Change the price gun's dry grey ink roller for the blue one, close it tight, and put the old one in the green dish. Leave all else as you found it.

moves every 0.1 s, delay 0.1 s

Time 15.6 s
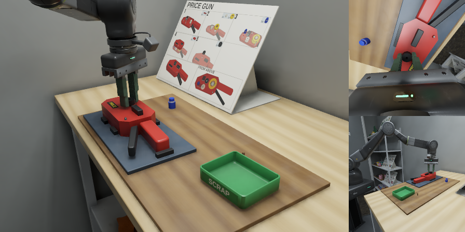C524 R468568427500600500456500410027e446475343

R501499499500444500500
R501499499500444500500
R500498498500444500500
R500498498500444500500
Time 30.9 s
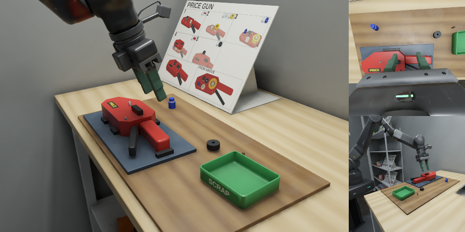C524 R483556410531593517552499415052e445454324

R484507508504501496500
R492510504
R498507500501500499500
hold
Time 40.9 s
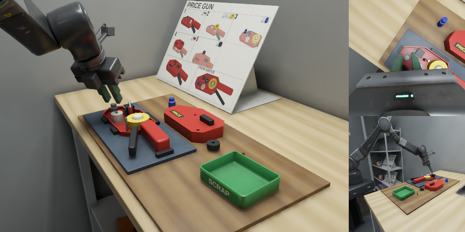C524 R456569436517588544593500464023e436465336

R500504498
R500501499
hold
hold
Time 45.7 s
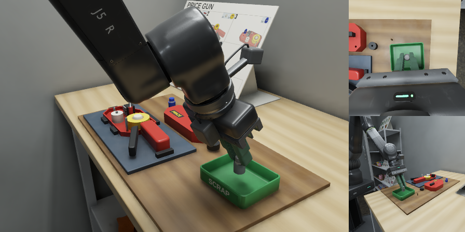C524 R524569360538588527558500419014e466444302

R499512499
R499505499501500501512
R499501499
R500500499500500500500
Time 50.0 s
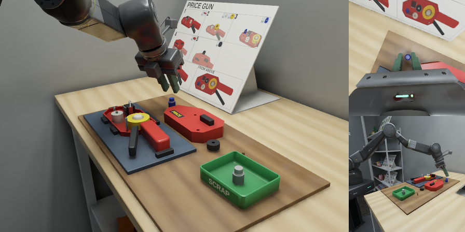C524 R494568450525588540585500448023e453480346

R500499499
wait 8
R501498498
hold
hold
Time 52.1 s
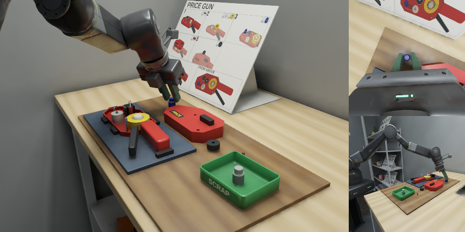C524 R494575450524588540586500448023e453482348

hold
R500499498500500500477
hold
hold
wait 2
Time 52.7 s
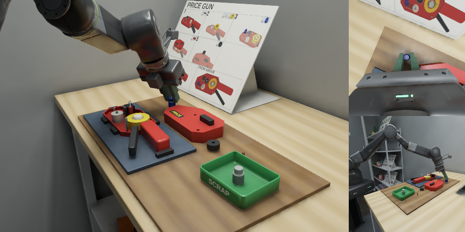C524 R494575450524588540586500449014e453482347

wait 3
R500492499
R500483499
R499472499
R498466498
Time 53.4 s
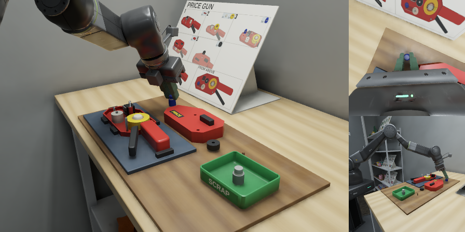C524 R494572450524588540586500449014e453481347

R492466495500499500500
R484471492500498500500
R472481488500496500500
R462489484500495500500
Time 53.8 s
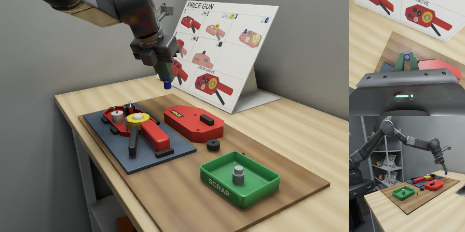C524 R492560449524588541586500449014e451474342

R455495481500494500500
R452498480500493500500
R453501481500493500500
R457503482499494500500
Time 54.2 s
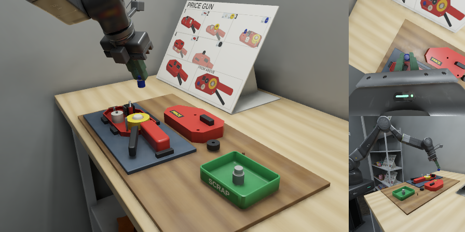C524 R472556442520588543591500458014e443465335

R467510486499495500500
R478517490
R489519494500498501500
R495516497
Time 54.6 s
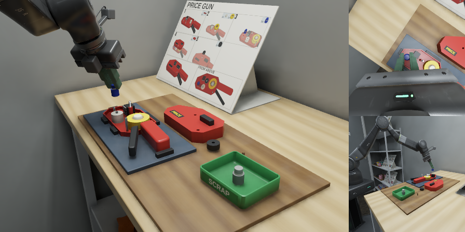C524 R457561437518588543593499464014e436462332

R499508498
hold
hold
hold
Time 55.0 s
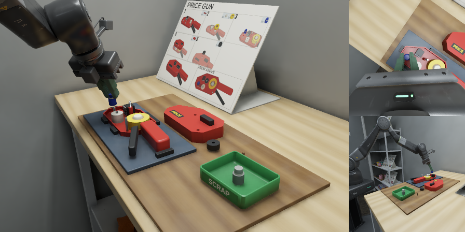C524 R456565436517588544594500465014e436463334

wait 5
R501504499
R501508499
R501509499
R501506499
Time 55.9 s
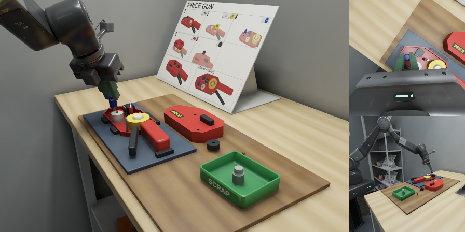C524 R456567436517589543594500465014e436464335

R501503499
hold
hold
hold
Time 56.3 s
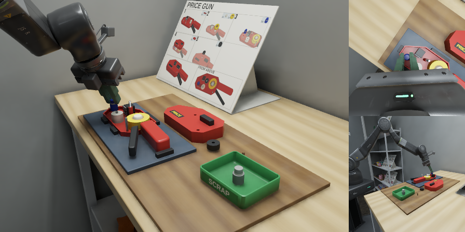C524 R456569436517589543594500465014e436465335

R500504499
R500509499
R500508499
R500503499501500500510
hold
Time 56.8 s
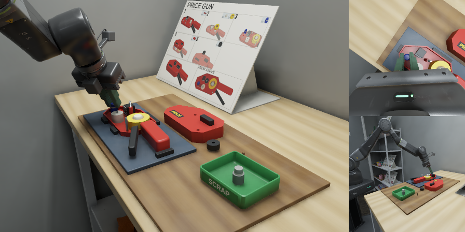C524 R456572436517589543594500465014e436467337

hold
hold
hold
hold
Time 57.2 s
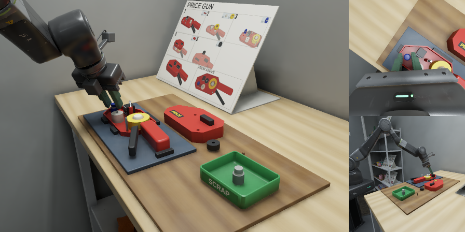C524 R456573437517588544594500465024e436467337

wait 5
R500493498
R501485498
R504477497500501500500
R509473495499503500528
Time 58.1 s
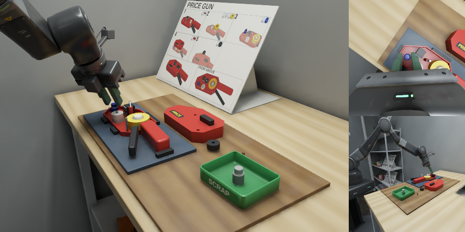C524 R456570436517588544594500465024e436465335

R519477491499507501500
R529485486499510501500
R540493482499513501500
R548497478499516501500
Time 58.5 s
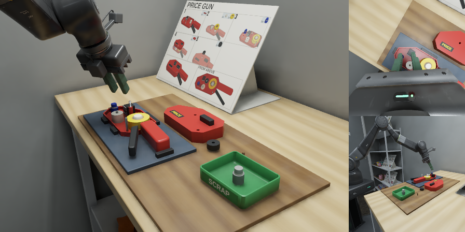C524 R464561433520589541590500457027e439461331

R552499476499517501500
R552499476499518500500
R552499477499518500500
R551499477500518500500
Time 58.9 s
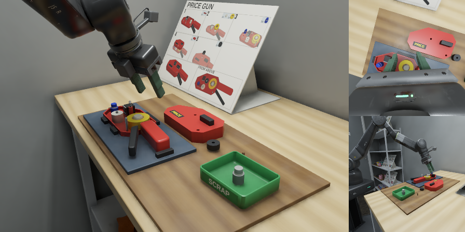C524 R482560424526590535579501439052e447458328

R551499477500517499500
R548499478500516499500
R539503482501513499500
R528507486501510499500
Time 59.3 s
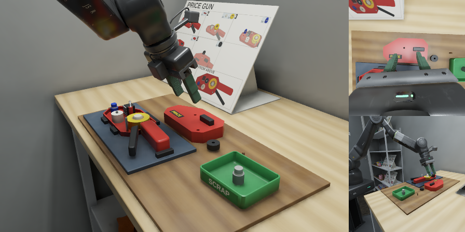C524 R506560413536590526558500419052e456458327

R516511491500506499500
R507513496
R503509498
hold
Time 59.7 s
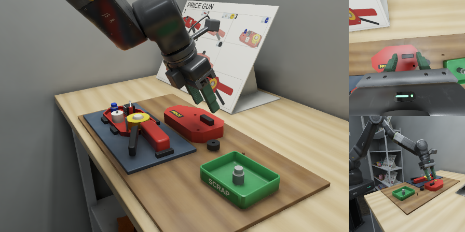C524 R514564409539589523550500413052e459460328

R500499498
hold
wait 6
R500507499
R500514499
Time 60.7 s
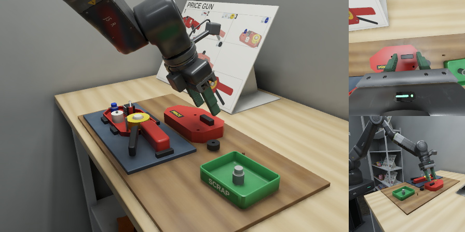C524 R515566409539589523550500413052e460460328

R500515499
R500511499
R500507499
R500504499
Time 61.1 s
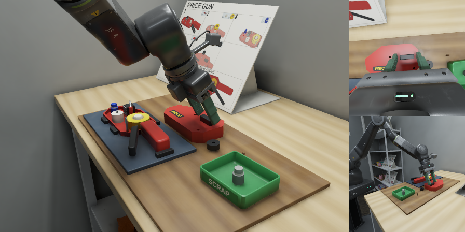C524 R515572409539589523550500413052e460463331

hold
hold
R500499499501500500460
R500499499501500500460
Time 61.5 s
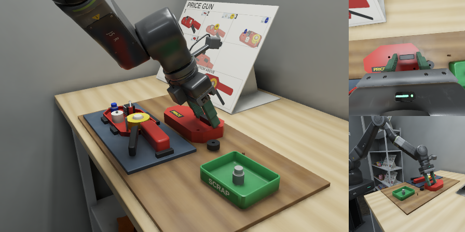C524 R515573409539589523550500413052e461464331

R500499499500500500460
R500499499500500500460
R500499499500500500490
R500499498500500499490
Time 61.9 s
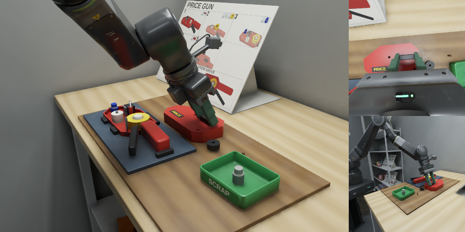C524 R515573410539589523550501413039e461463331

R500499499500500500490
R500500499500500500500
hold
R500499498
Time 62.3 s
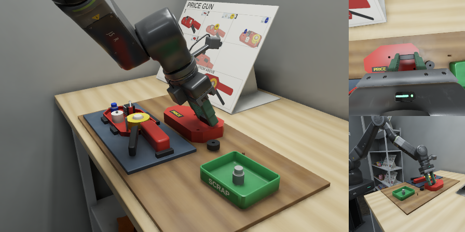C524 R515573410539589523550501413039e461463331

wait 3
R500492499
R500483499
R500472499
R498465499
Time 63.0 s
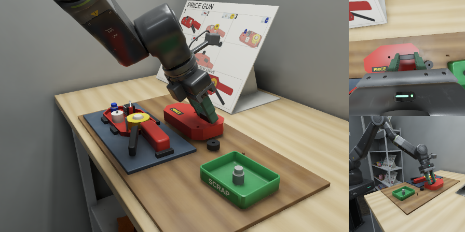C524 R515571409539589523550500413039e460462330

R493464500
R486467501
R475476502
R464485504
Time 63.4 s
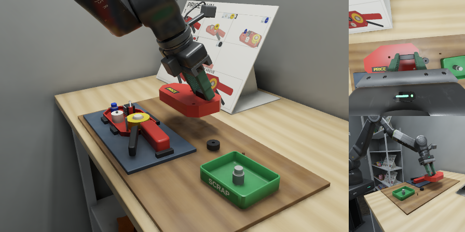C524 R512556410539589523550501413039e457456324

R456492505500501500500
R450497506
R449500506
R452500506
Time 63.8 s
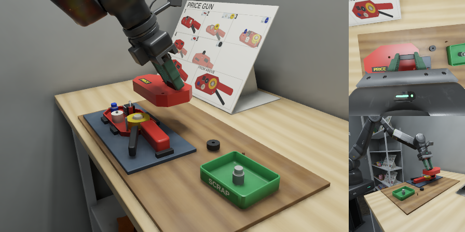C524 R497552412540589523549500413039e448454323

R461502504
R471505502
R484509501
R493511500
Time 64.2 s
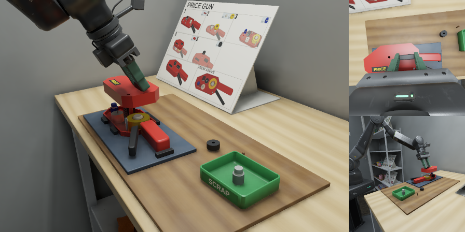C524 R476553416540589523549500413039e440455324

R497508499
hold
hold
hold
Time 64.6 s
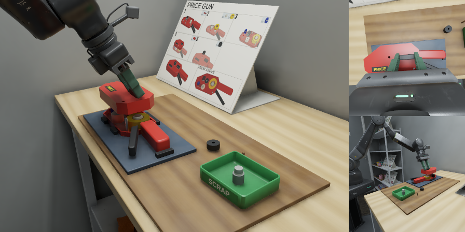C524 R474557416540589523549500413039e439456326

hold
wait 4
R501504499
R501509499
R501512499
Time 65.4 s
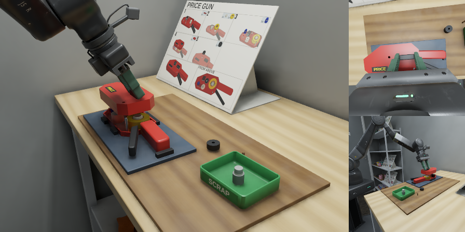C524 R475558416540589523549500413039e439456326

R500511499
R500509499
R500507498
R500506498
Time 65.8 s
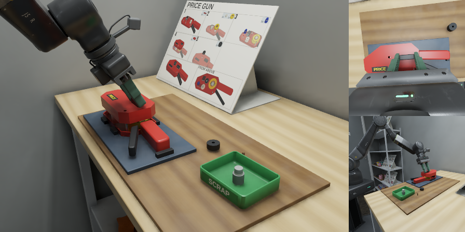C524 R475563416540589523549500413039e439458328

R500505498
hold
hold
R501499499
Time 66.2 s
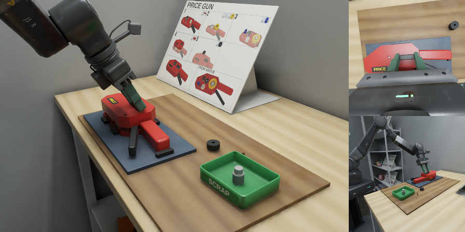C524 R475565416540589523549500413039e439459329

hold
hold
hold
R500501498
R500503498
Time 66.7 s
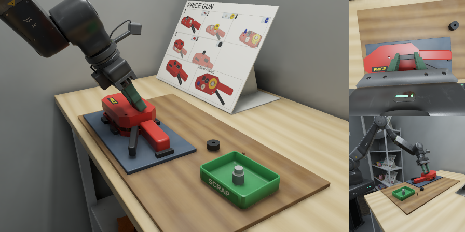C524 R475565416540589523549500413039e439459329

R500505498
R500504499
R500503499
R500501499500500500513
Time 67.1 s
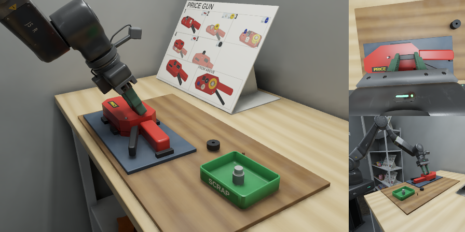C524 R475568416540589523549500413039e439460330

hold
hold
hold
hold
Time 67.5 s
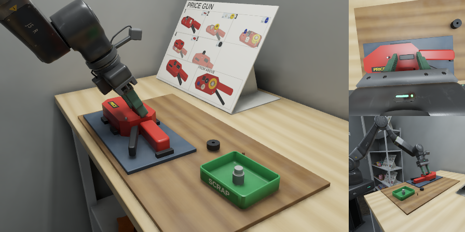C524 R475568416539589523549500413052e439460331

hold
R500492499
R501485498500500500488
R504480496500499501500
R510481493498499503500
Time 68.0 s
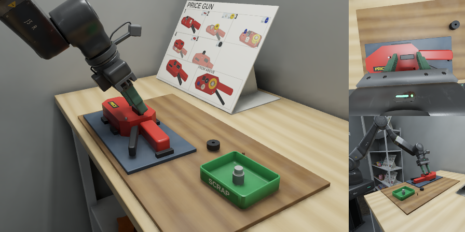C524 R475565416540589523549500413052e439459329

R520487487496499505500
R530495481494498508500
R538499476493497510500
R544499473491496512500
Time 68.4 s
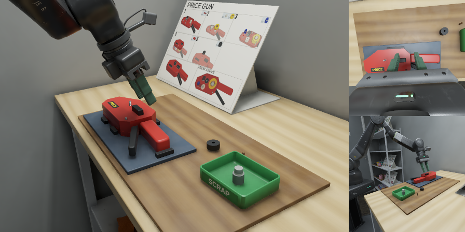C524 R483560411532593519551499414040e445455325

R546500471491496512500
R546501471491496512500
R542503473492496512500
R538508476493497511500
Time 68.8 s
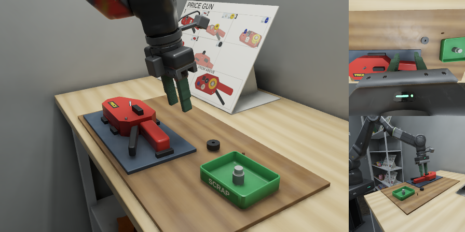C524 R502560399514599508557499418040e458455323

R529517481495498508500
R519525487496498505500
R509524493
R504519497499500501500
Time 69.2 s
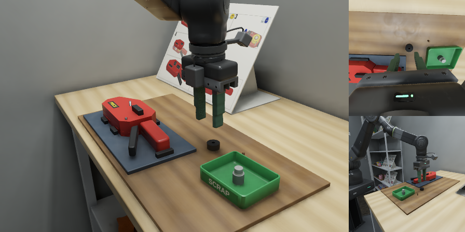C524 R513566391502600502559500420040e469460325

R501510498
hold
hold
hold
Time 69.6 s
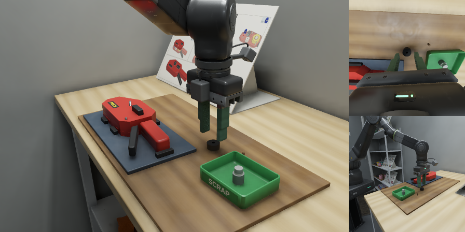C524 R515573390500600500560500420040e471463327

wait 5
R500507499500501500500
R500514499
R500516499500501500500
R500513499
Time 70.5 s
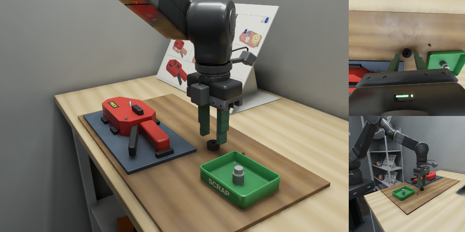C524 R515576390500600500559500419040e471464328

R500509499
R500505499
hold
hold
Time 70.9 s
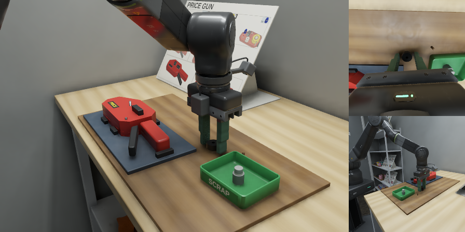C524 R515580390500600500559500419040e472466330

R500499499500500500460
hold
hold
hold
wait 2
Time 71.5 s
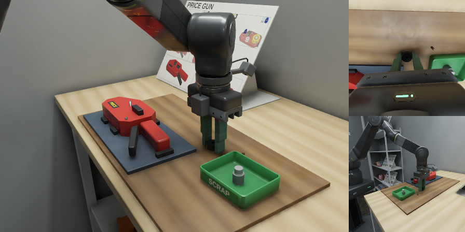C524 R515580390500600500559500419027e472466330

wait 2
R499491499
R499480499
R500466499
R499458500
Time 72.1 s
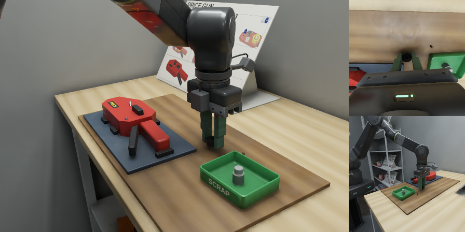C524 R515577390500600500559500419026e472464329

R494459503500498500500
R488467507500495500500
R479477515500492500500
R471487521500489500500
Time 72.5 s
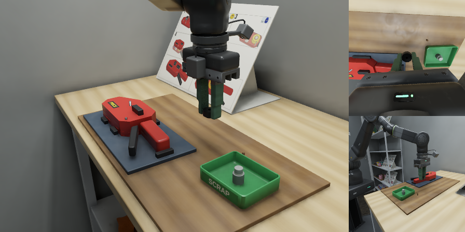C524 R513560392500600500561500421026e468458323

R463494526500486500500
R459499529500484500500
R457500531501484500500
R457500531501484500500
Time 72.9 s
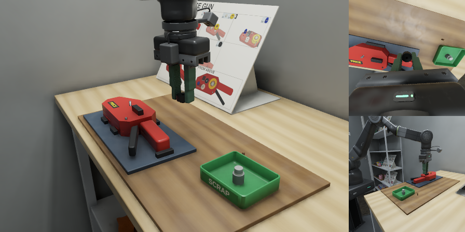C524 R498557404500600500576499435026e461460328

R457500530500484500500
R457500530500484500500
R460500528500484501500
R464500525501486501500
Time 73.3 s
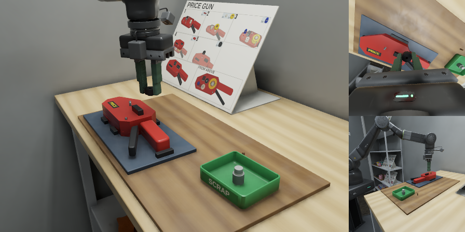C524 R480558418501600500589499455026e452466336

R474500519501490501500
R483499511500493500500
R492498505
hold
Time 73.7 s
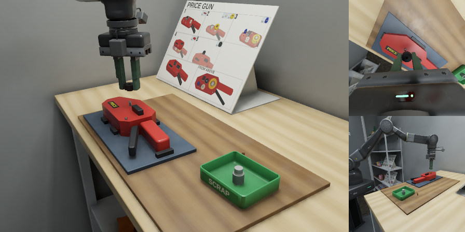C524 R469558426500600500595500469026e446472341

hold
hold
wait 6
R501508498501499500500
R501517498501498500500
